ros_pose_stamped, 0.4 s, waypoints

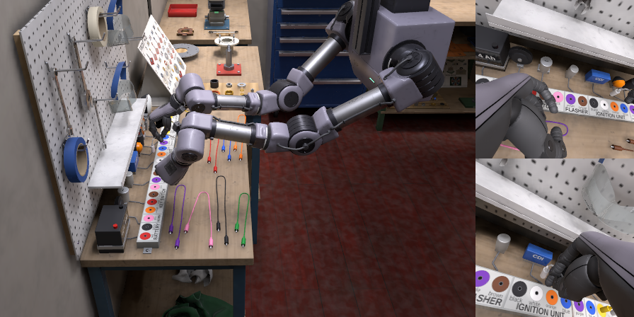R 715 -147 119, 6 7 -100, 91 -41 3, 0, tips 11 50 120, 20 44 121, 5 55 126, -12 43 56, -28 40 51. L 680 40 126, -30 -73 -62, -86 -7 50, 11, tips 15 -28 108, 22 -64 110, 5 -44 74, -11 -40 66, -27 -38 59. Base. Camera 731 1296 1000, -16 -81 -56, -98 19 0
right_pose: {position: {x: 0.7149, y: -0.1466, z: 0.1188}, orientation: {x: -0.838, y: -0.543, z: -0.042, w: 0.011}}
right_gripper: {position: 0.0000}
right_thumb: {thumb_x: 0.0110, thumb_y: 0.0504, thumb_z: 0.1201}
right_index: {index_x: 0.0202, index_y: 0.0438, index_z: 0.1213}
right_middle: {middle_x: 0.0050, middle_y: 0.0546, middle_z: 0.1260}
right_ring: {ring_x: -0.0118, ring_y: 0.0433, ring_z: 0.0556}
right_little: {little_x: -0.0277, little_y: 0.0400, little_z: 0.0507}
left_pose: {position: {x: 0.6804, y: 0.0403, z: 0.1259}, orientation: {x: 0.725, y: -0.533, z: 0.105, w: 0.424}}
left_gripper: {position: 0.0108}
left_thumb: {thumb_x: 0.0154, thumb_y: -0.0283, thumb_z: 0.1081}
left_index: {index_x: 0.0225, index_y: -0.0644, index_z: 0.1098}
left_middle: {middle_x: 0.0050, middle_y: -0.0437, middle_z: 0.0743}
left_ring: {ring_x: -0.0113, ring_y: -0.0404, ring_z: 0.0659}
left_little: {little_x: -0.0270, little_y: -0.0376, little_z: 0.0592}
base: {forward: 0.0000, left: 0.0000, turn_left: 0.000}

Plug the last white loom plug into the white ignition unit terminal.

right_pose: {position: {x: 0.6808, y: -0.1182, z: 0.1512}, orientation: {x: -0.714, y: -0.676, z: -0.139, w: 0.117}}
right_thumb: {thumb_x: 0.0190, thumb_y: 0.0732, thumb_z: 0.1070}
right_index: {index_x: 0.0192, index_y: 0.0354, index_z: 0.1167}
right_middle: {middle_x: 0.0050, middle_y: 0.0358, middle_z: 0.1148}
right_ring: {ring_x: -0.0116, ring_y: 0.0433, ring_z: 0.0556}
right_little: {little_x: -0.0274, little_y: 0.0397, little_z: 0.0511}
left_pose: {position: {x: 0.6647, y: 0.0263, z: 0.1226}, orientation: {x: 0.610, y: -0.564, z: 0.221, w: 0.510}}
left_gripper: {position: 0.0165}
left_thumb: {thumb_x: 0.0154, thumb_y: -0.0246, thumb_z: 0.1082}
left_index: {index_x: 0.0224, index_y: -0.0689, index_z: 0.1090}
left_middle: {middle_x: 0.0050, middle_y: -0.0438, middle_z: 0.0737}
left_ring: {ring_x: -0.0115, ring_y: -0.0404, ring_z: 0.0660}
left_little: {little_x: -0.0271, little_y: -0.0377, little_z: 0.0591}
